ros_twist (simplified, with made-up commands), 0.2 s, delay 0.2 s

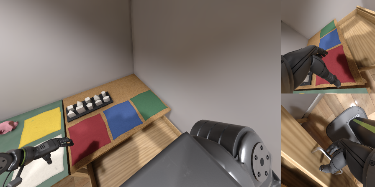R 44 -153 703, 98 15 -14, -14 -1 -99, 46, tips 13 10 104, 18 69 105, 4 67 105, -11 69 102, -24 72 92. L 421 222 962, 0 0 -100, -34 94 0, 81, tips 13 10 103, 18 -89 104, 3 -90 105, -11 -90 102, -24 -88 86. Base. Camera 117 -43 1496, 58 -38 -72, -55 -84 0

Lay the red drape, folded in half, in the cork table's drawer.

right_twist: {linear: {x: -0.017, y: -0.005, z: 0.005}, angular: {x: 0.00, y: 0.00, z: 0.00}}
right_gripper: {position: 0.050}
right_thumb: {thumb_x: 0.000, thumb_y: 0.000, thumb_z: 0.000}
right_index: {index_x: 0.000, index_y: 0.000, index_z: 0.000}
right_middle: {middle_x: 0.000, middle_y: 0.000, middle_z: 0.000}
right_ring: {ring_x: 0.000, ring_y: 0.000, ring_z: 0.000}
right_little: {little_x: 0.000, little_y: 0.000, little_z: 0.000}
left_twist: {linear: {x: 0.000, y: 0.000, z: 0.000}, angular: {x: 0.00, y: 0.00, z: 0.00}}
left_gripper: {position: 0.081}
left_thumb: {thumb_x: 0.000, thumb_y: 0.000, thumb_z: 0.000}
left_index: {index_x: 0.000, index_y: 0.000, index_z: 0.000}
left_middle: {middle_x: 0.000, middle_y: 0.000, middle_z: 0.000}
left_ring: {ring_x: 0.000, ring_y: 0.000, ring_z: 0.000}
left_little: {little_x: 0.000, little_y: 0.000, little_z: 0.000}
cmd_vel: {linear: {x: 0.000, y: 0.000}, angular: {z: 0.00}}
